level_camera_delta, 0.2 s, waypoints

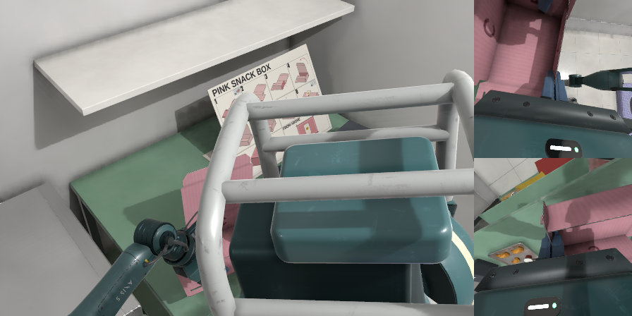R 71 808 695, -12 96 24, -89 0 -46, 1. L -36 806 591, 55 79 25, 46 -4 -89, 1. Base. Camera 1727, 0 64 77, 100 0 0

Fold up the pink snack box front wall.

R499499499500500501499 L502500501499500500519 B500500500
